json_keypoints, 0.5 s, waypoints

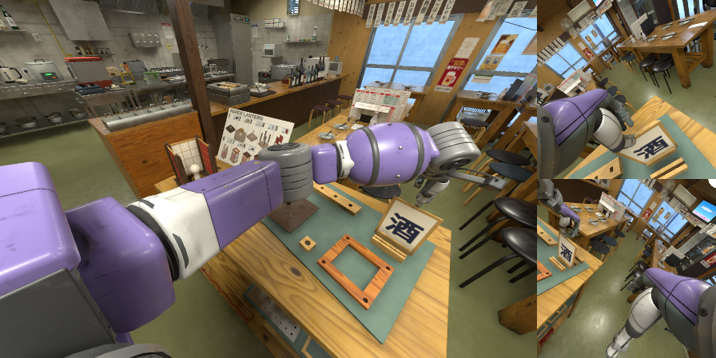R 421 -361 354, 0 0 -100, 100 0 0, 96, tips 15 -12 123, 21 106 124, 4 106 125, -13 107 122. L 672 -35 216, 6 -1 -100, -98 19 -6, 15, tips 15 -32 124, 24 -62 126, 6 -62 125, -10 -40 66. Base. Head 40 37. Camera 132 56 555, 61 51 -60, 65 -76 0
{"right": {"points": [420.5, -360.6, 473.6, 362.7, -360.6, 353.5, 478.7, -360.5, 353.7], "thumb": [15.0, -12.0, 123.1], "index": [21.1, 105.7, 124.2], "middle": [4.0, 106.3, 125.3], "ring": [-12.5, 106.7, 121.6]}, "left": {"points": [665.0, -33.9, 336.3, 654.8, -31.5, 215.5, 688.7, -38.1, 217.5], "thumb": [15.1, -32.1, 124.4], "index": [24.0, -61.5, 125.7], "middle": [6.2, -62.0, 125.1], "ring": [-10.0, -40.3, 66.1]}, "base": [0.0, 0.0, 0.000], "head": [0.702, 0.648]}

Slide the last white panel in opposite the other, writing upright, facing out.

{"right": {"points": [420.4, -360.7, 474.6, 362.4, -360.7, 354.5, 478.4, -360.7, 354.6], "thumb": [14.9, -12.0, 123.1]}, "left": {"points": [665.8, -34.2, 304.8, 655.6, -31.9, 184.0, 689.6, -38.5, 186.0], "thumb": [15.2, -32.2, 124.6], "index": [23.7, -61.7, 125.9], "middle": [6.2, -62.1, 125.2], "ring": [-10.3, -40.3, 65.9]}, "head": [0.703, 0.647]}
